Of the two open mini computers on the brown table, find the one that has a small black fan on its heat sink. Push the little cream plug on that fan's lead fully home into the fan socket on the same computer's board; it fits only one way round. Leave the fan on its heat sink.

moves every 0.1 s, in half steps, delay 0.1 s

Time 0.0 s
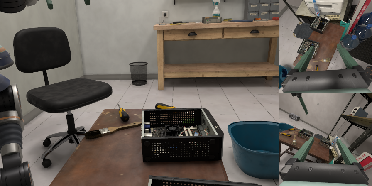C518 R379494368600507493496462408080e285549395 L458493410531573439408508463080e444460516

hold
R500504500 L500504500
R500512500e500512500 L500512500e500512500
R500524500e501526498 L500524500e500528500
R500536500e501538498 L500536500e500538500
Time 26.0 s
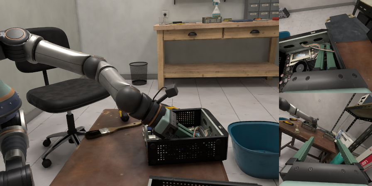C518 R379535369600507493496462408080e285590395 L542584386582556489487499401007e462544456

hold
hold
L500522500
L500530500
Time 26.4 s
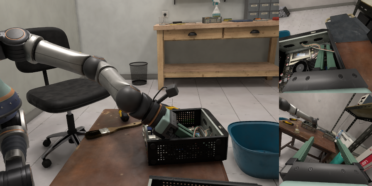C518 R379535369600507493496462408080e285590395 L542584386582556489488499401007e462544456

L498530501504500505500
hold
hold
L499538502
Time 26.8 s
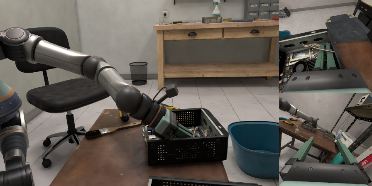C518 R379535369600507493496462408080e285590395 L542584386582556490488499401007e462544456

L499546502502500508500
hold
hold
L498526501504502505500
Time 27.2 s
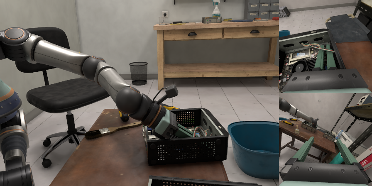C518 R379535369600506493496462408080e285590395 L543584386583555490489498401007e462545456

L498510501504502501500
L499502498
L499496498
hold
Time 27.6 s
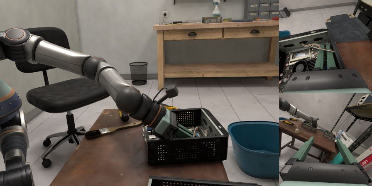C518 R379535368600507493496462408080e285590395 L543584386582556490488500401007e462544456

L499494498
hold
L499494498501502498500
hold
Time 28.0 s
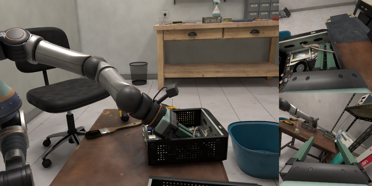C518 R380535368600507493496462408080e285590395 L543584386582556490488500401007e462544456

hold
L499498498504508499500
L499496496510518497500
L499496496513522496500
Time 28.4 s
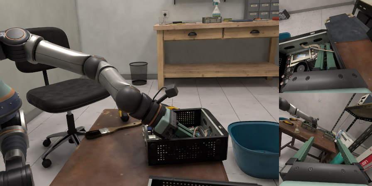C518 R380535369600507493496462408080e285590395 L543583386583555488483503401007e462544457

L499496498513520494500
L500496500512516492500
L500496500512512492500
L500498500509506495500
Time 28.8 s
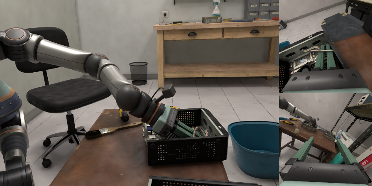C518 R379535369600507493496462408080e285590395 L542582385583553481470514406007e463543460

hold
L502500501500500500500
hold
hold
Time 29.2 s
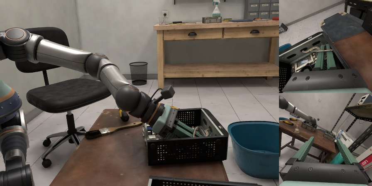C518 R379535369600507493496462408080e285590395 L542582385583552481469516406007e463542461

hold
hold
L501506502497496503500
L501510502493492504500
L501510502489488505500
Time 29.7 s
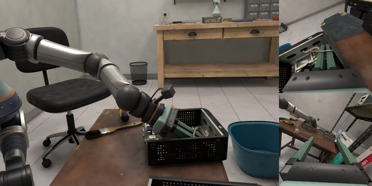C518 R379535369600507493496462408080e285590395 L543582385583552481469515406007e463542460

L501510502487486506500
L499508502490484507500
L499508504492482507500
L499512502492482507500e498500478
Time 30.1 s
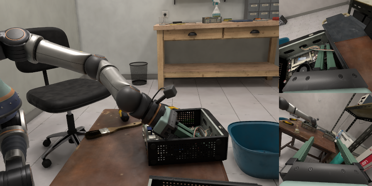C518 R379535369600507493496462408080e285590395 L543583385583554485478506403007e463544459

L499514502493482506500e497496476
L499516502498486507500e498496478
L499518502500494506500e499498488
L499518502e500502494
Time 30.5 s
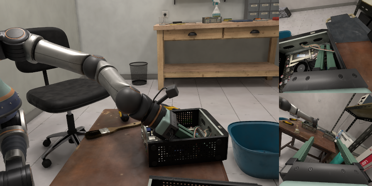C518 R379535369600507493496462408080e285590395 L543584385582556492490500401007e462543454

L499518502501498504500e499502496
hold
hold
L499524502
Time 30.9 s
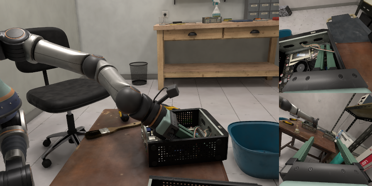C518 R379535369600507493496462408080e285590395 L543584386582556492491499400007e462543454

L499528502
L498532501
L498538501
L498538501502502508500
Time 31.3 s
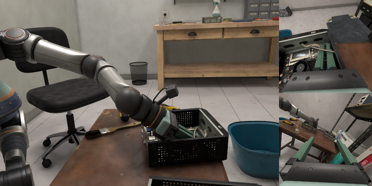C518 R379535369600507493496462408080e285590395 L543584386583555493492499400007e462543454

hold
hold
L500526500504500505500
L500518500503500503500
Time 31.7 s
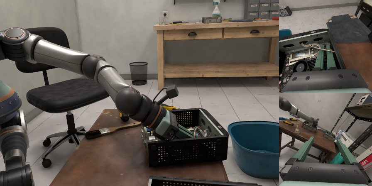C518 R379535369600506493496462408080e285590395 L543584386583556492492499400007e462543454

L500510500501502502500
L500506500
L500502500500500500500
L500500500
hold
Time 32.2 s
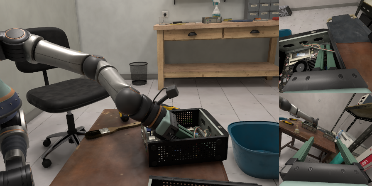C518 R379535369600507493496462408080e285590395 L543584386583556492492498400007e462543454

hold
L500498500
L500496500
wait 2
L499496498
L499498498502502499510
L499502498502502499503
hold
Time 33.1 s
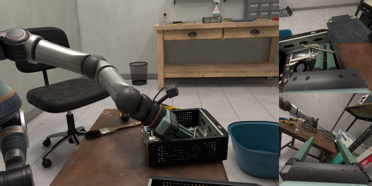C518 R379535369600507493496462408080e285590395 L543584386583556492492499400007e462543454

L498500499504502499500
L496498499508506498500
L493494498510508497500
L491492498510508497500
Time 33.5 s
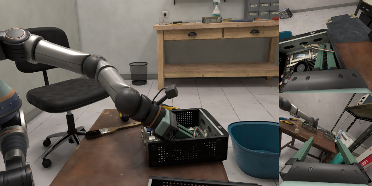C518 R380535369600507493496462408080e285590395 L542584385583555492489502401008e463543454

hold
hold
hold
L500498500501500498492
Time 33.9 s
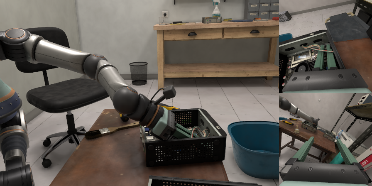C518 R380535368600507493497462408080e285590395 L541583385583555491486506401008e463542455

L500500500500498500500
hold
hold
L499500498
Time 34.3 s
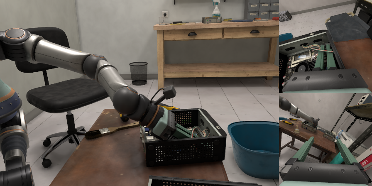C518 R379535369600507493496462408080e285590395 L541583385583555492487505401007e463542455

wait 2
L499504498
L499508498
L499512498501498502500
L499516498501496502500
L499518498501494504500
L500520500502494506500
Le499496488
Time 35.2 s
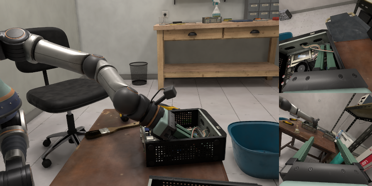C518 R379535369600507493496462408080e285590395 L541584385583556493488504401007e462543454

hold
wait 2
L498522499
L498528499
L498534499502500506500
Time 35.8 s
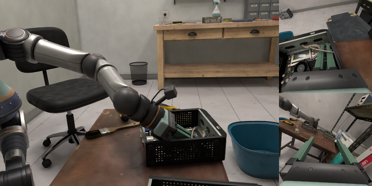C518 R379535369600507493496462408080e285590395 L541584385583556494490504401007e463542453

L498538501504502507500
hold
L498538501
hold
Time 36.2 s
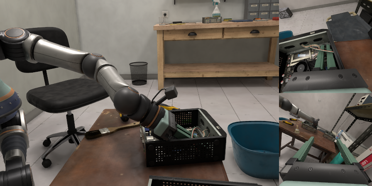C518 R379535369600506493496462408080e285590395 L541584385582557494490504401007e462542453

hold
L498528501503500503500
L498518501501500504500
L500512500501500502500
L499506498
L499500498
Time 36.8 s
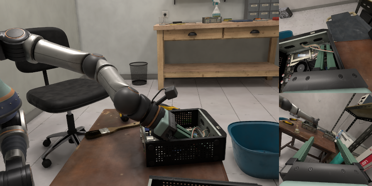C518 R379535369600507493496462408080e285590395 L541584385582557494490503401007e463542453

L499498498500500500500
hold
hold
L499496498
L500494500
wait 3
L499496498500502500510
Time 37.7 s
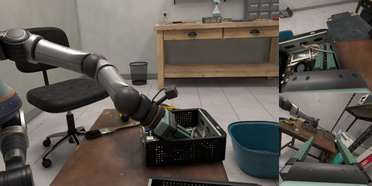C518 R380535368600507493497462408080e285590395 L541584385582557494490504401007e463542453

L499498498500502500504
L498500501500500500500
L498500501
hold
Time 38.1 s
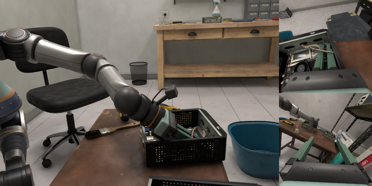C518 R380535368600507493496462408080e285590395 L541584385582557493490503401009e463542453

hold
L496498501500500500500
hold
L494498502
L494496502500500500500
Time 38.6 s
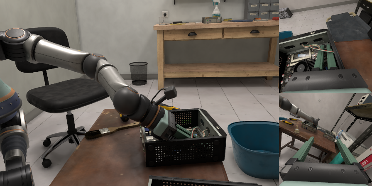C518 R380535368600507493496462408080e285590395 L541584385582556493490503401009e463542454

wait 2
L498498501
L500500500
hold
L500502500501502502500
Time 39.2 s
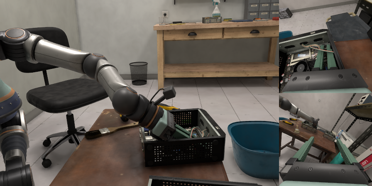C518 R379535369600507493496462408080e285590395 L541584385583556493489503401009e463542454

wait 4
L500504500
hold
hold
L500504500500498500497
hold
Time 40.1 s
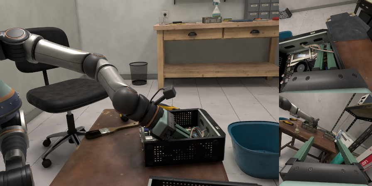C518 R379535369600507493496462408080e285590395 L541584385582556492489503401009e463542454

hold
hold
L499504498502500501505
hold
hold
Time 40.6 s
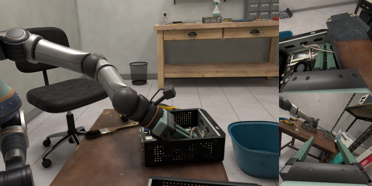C518 R379535369600507493496462408080e285590395 L541584385583556493490503401008e463542454

L499504498500500500497
hold
hold
hold
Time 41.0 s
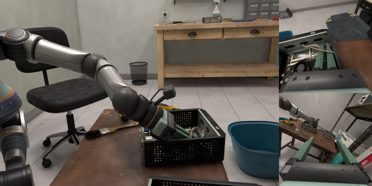C518 R379535369600507493496462408080e285590395 L541584385583556493490503401007e463542454

L498502499500500500504
L496502499
L494500500
L494500500502500501497
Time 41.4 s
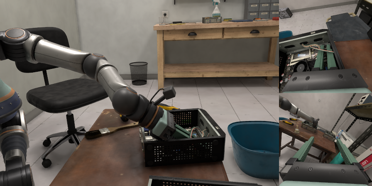C518 R379535369600507493496462408080e285590395 L541584385583556493490502401009e463542454

hold
L496498499
hold
L496498499500500500505
hold
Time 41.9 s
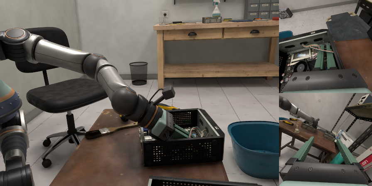C518 R380535369600507493496462408080e285590395 L540584385582556493490503401007e463542454

hold
L498500499502500499497
hold
hold
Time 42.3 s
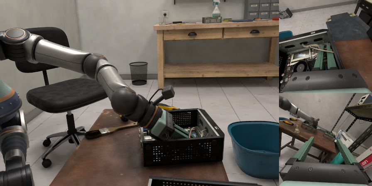C518 R379535369600507493496462408080e285590395 L540584385583556493490503401008e463542454

L498500499500500500503
L499500498498500501500
hold
hold
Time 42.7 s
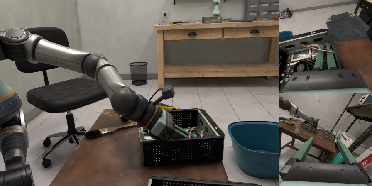C518 R379535369600507493496462408080e285590395 L540584385583556493490502401008e463542455

L500500500496498499500
L498500501493498498500
L500500500496498499500
hold
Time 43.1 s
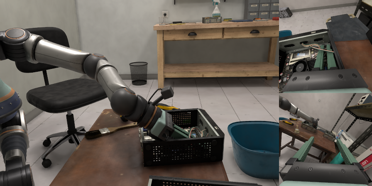C518 R379535369600507493496462408080e285590395 L540584385583555492491500400008e463542455

hold
L498500499502502501500
L498500499505506503500
L497500497507506502500
L495498497504506501500
